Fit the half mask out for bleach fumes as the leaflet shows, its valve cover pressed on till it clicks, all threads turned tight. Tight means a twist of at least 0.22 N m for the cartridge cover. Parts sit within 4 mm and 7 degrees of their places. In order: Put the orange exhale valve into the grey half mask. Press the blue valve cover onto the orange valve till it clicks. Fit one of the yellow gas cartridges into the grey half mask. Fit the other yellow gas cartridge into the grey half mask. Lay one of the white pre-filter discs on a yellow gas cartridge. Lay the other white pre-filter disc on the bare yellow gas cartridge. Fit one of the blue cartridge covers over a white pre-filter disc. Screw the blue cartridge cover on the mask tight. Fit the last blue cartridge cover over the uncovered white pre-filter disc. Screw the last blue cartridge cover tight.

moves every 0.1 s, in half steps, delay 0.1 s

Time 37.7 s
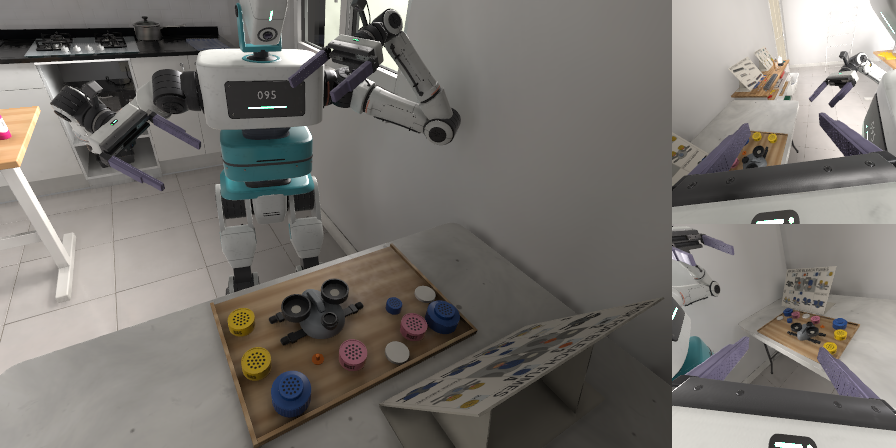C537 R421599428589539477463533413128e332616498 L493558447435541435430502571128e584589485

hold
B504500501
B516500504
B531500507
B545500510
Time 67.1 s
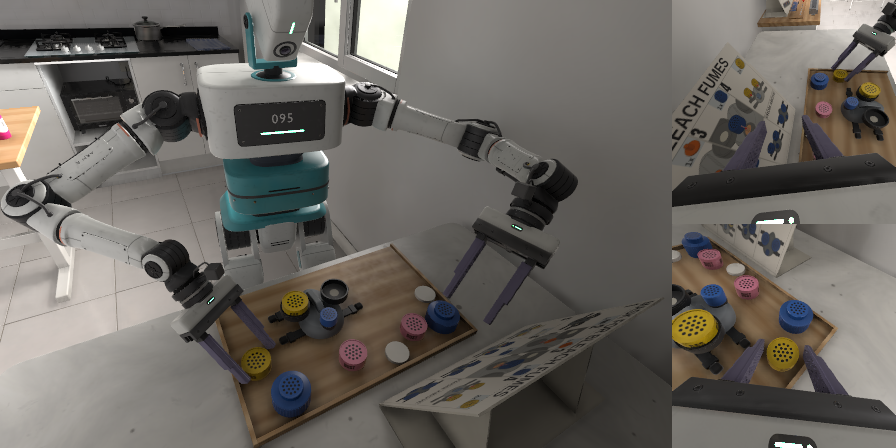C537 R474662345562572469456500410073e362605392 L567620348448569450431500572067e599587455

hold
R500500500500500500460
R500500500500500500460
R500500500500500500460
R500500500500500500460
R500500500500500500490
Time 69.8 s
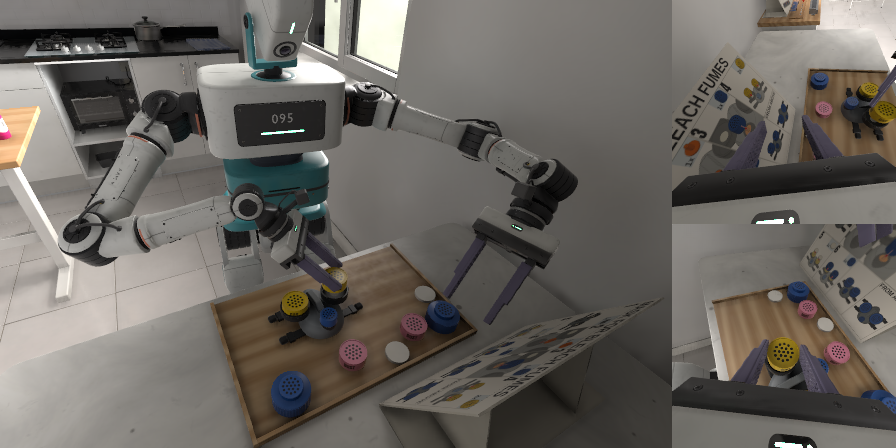C537 R513646389570572497496500400057e394613377 L567620348448569450431500572067e599587455

hold
hold
hold
R501506498
R502512496
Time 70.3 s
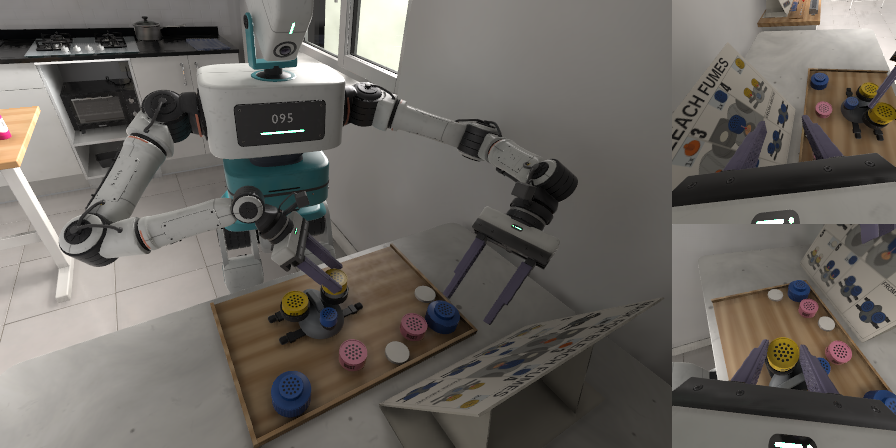C537 R513647389570572497496500400057e394614377 L567620348448569450431500572067e599587455

R501518498
R500520500
R500520500
R500516500
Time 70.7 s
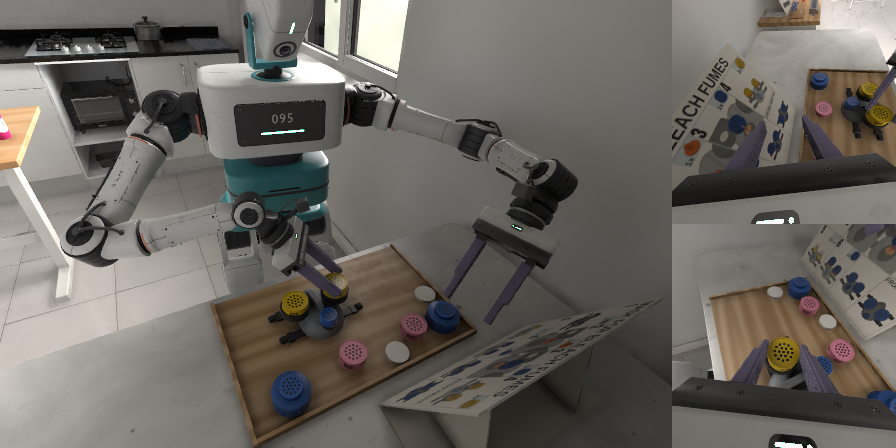C537 R513650389570572497496500400057e393615378 L567620348448569450431500572067e599587455

R500510500
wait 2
R500502500500500500510
R500502500500500500509
hold
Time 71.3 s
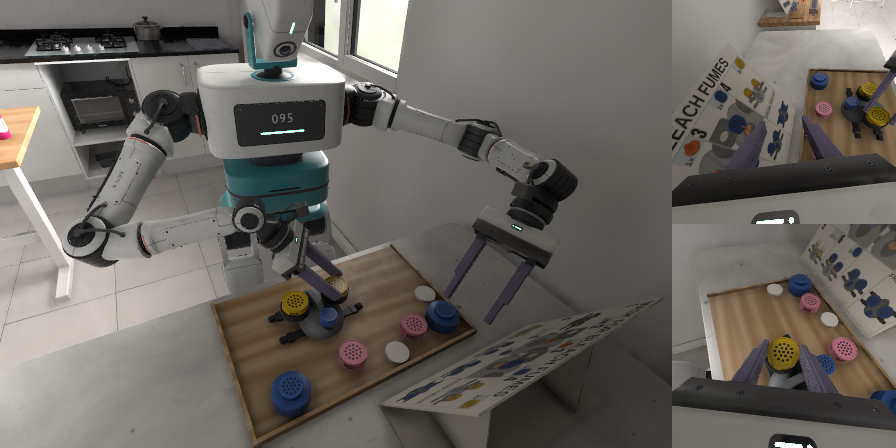C537 R513653389570572497496500400057e393616379 L567620348448569450431500572067e599587455

hold
hold
hold
R502492501e501490494
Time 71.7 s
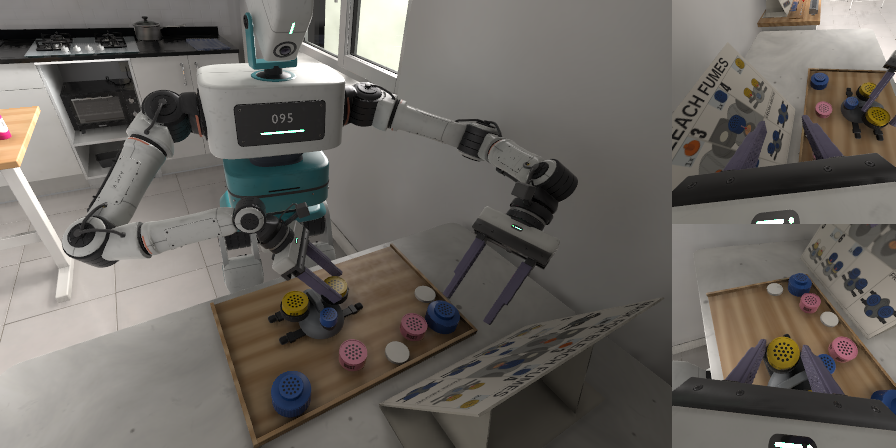C537 R513653389570572497496500400066e393616379 L567620348448569450431500572067e599587455

R504480500
R527476505500496500500
R562482510500490500500
R589492515501484498500
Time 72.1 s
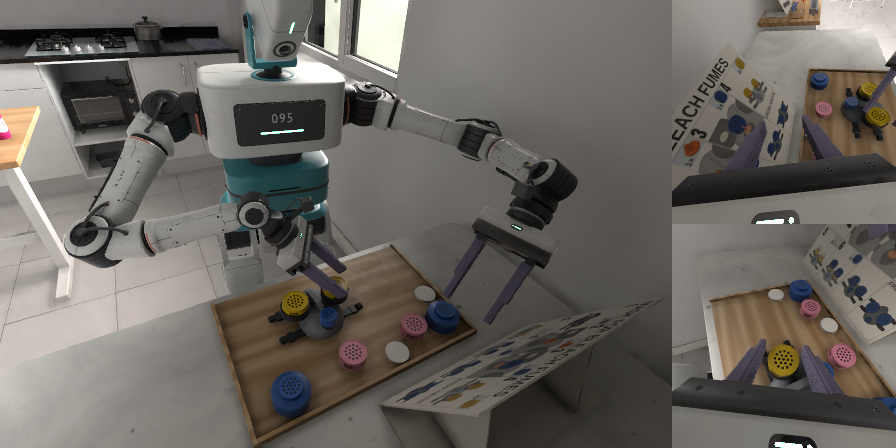C537 R518649390570572499498500400066e396614377 L567619348448569450431500572067e599587455

R602500517499482497500
R608506518499482497500
R610506519499482497500
R611506517499482497500
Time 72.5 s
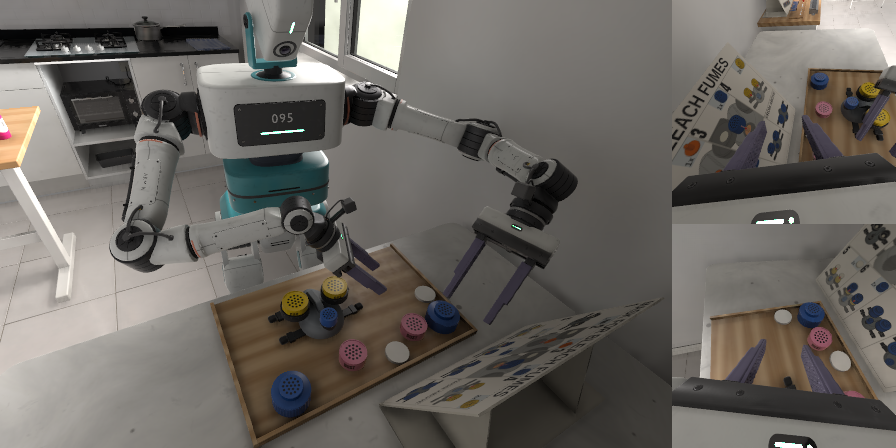C537 R541649393570571509512500401066e417615375 L567620348448569450431500572067e599587455

R611506517499482497500
R600508516501484498500
R583512514501488498500
R554518508499492497500
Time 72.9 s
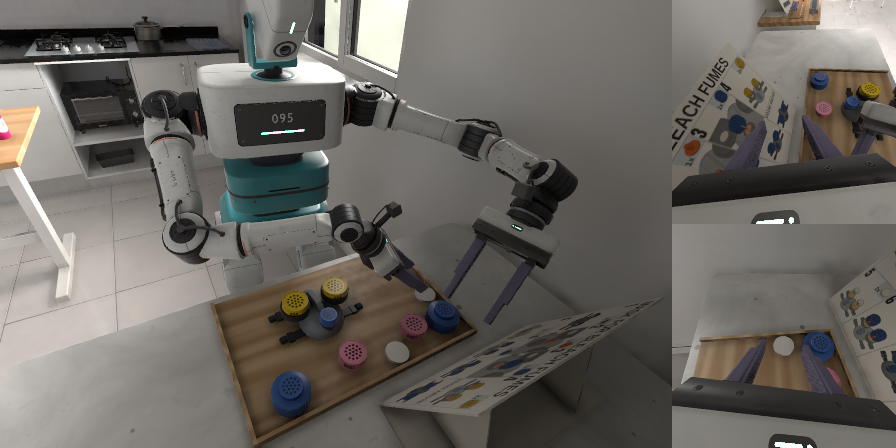C537 R563651397569570518525501403066e440612379 L567620348448569450431500572067e599587455

R524520501
R505518498
hold
hold
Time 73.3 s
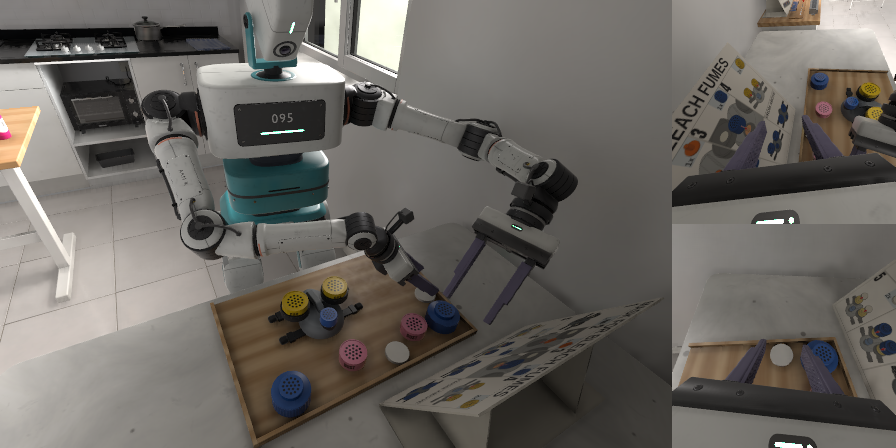C537 R568655398569570520527500404066e447612383 L567620347448569450431500572067e599587455

hold
R502510501500500500493
R508522502
R513536505
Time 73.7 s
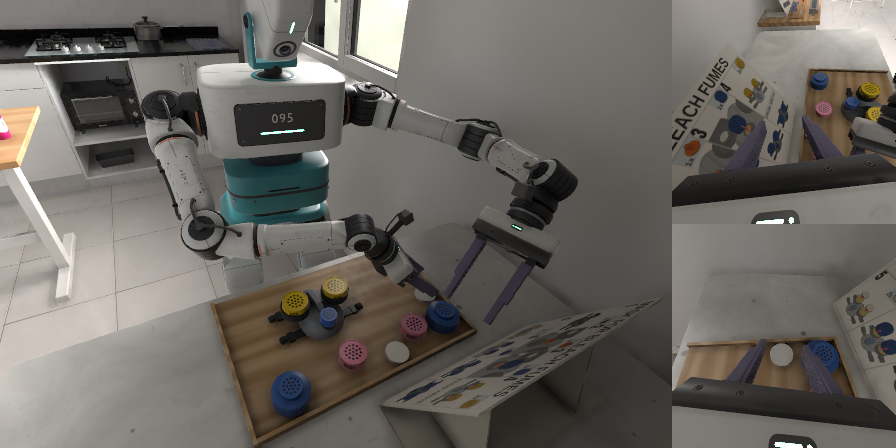C537 R569656398569570520527500404066e447613383 L567620348448569450431500572067e599587455

R516546504
R513540505
R507528504
R502514501
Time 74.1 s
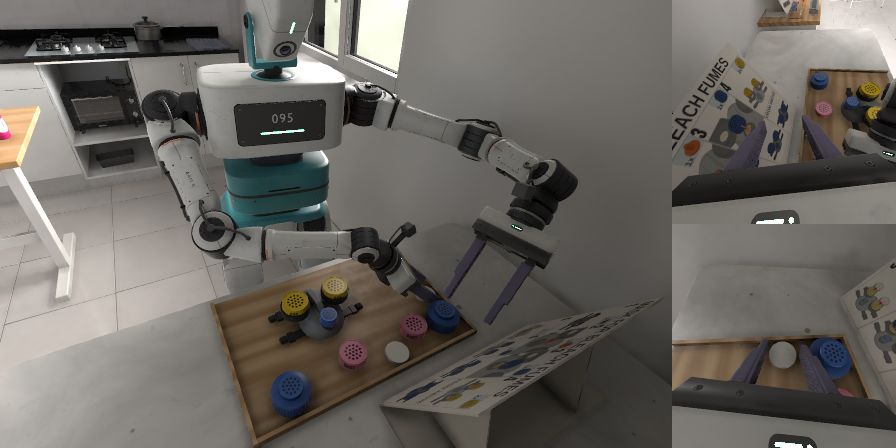C537 R572665399569569520527500404059e450615387 L567620348448569450431500572067e599587455

hold
hold
R500500500500500500490
hold
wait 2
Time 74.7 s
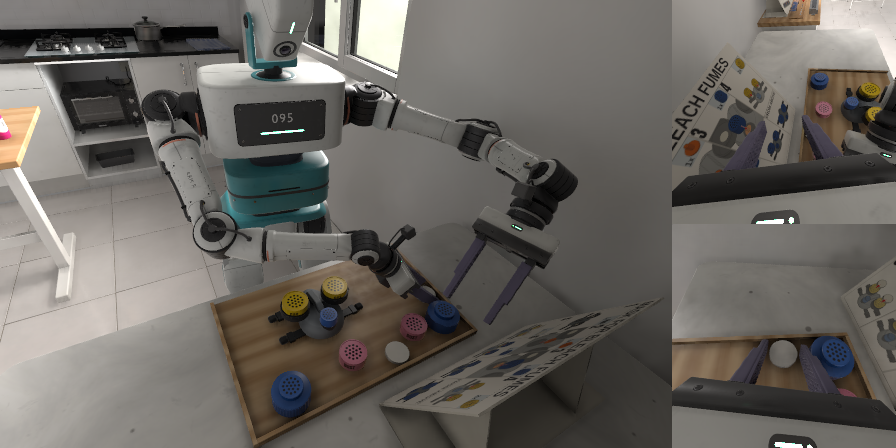C537 R572666399569569520527500404059e450616387 L567620348448569450431500572067e599587455

hold
hold
R500492500
R498480499
R480470494500502500500
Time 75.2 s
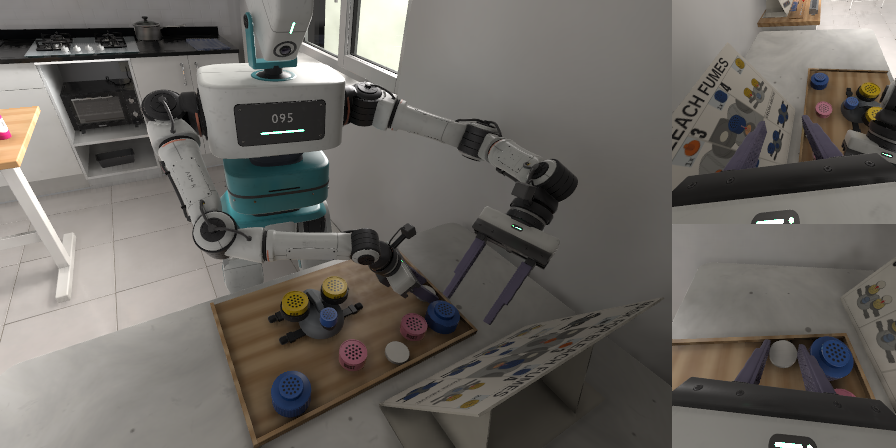C537 R572665399569569520527500404051e450616387 L567620348448569450431500572067e599587455

R453464487500506500500
R431462478500508500500
R414464476500510500500
R406468474500510500500
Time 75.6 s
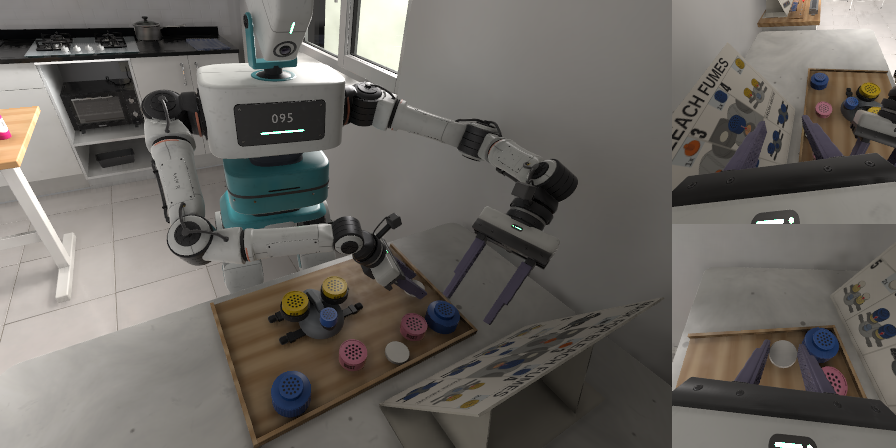C537 R560657396570569516522500403051e440615381 L567620348448569450431500572067e599587455

R404470473502510501500
R404468473502510501500
R403470474502510501500
R403470474502510501500
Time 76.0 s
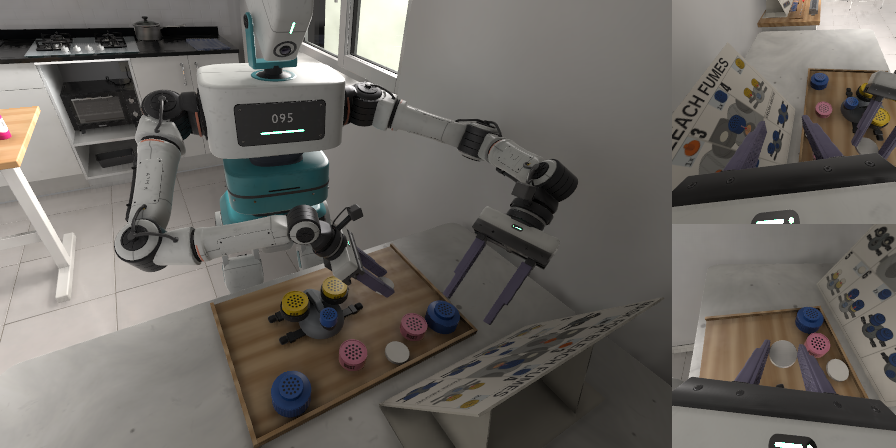C537 R539649390572569510514500401051e420614375 L567620348448569450431500572067e599587455

R402470472500510500500
R402468472500510500500
R403468474502510501500
R404468473502510501500e403464513
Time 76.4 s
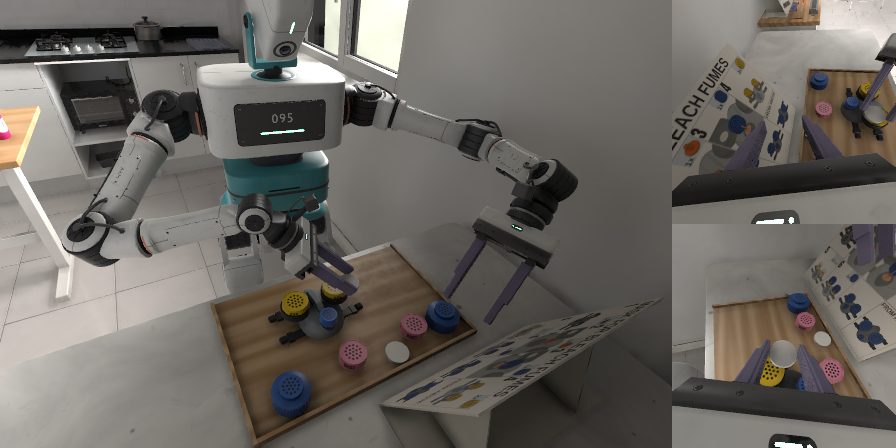C537 R518642384572569504506500400051e398611375 L567620348448569450431500572067e599587455

R404468473502510501500e400458520
R408482473500510500500
R416508475499508502500
R439526482502506501500
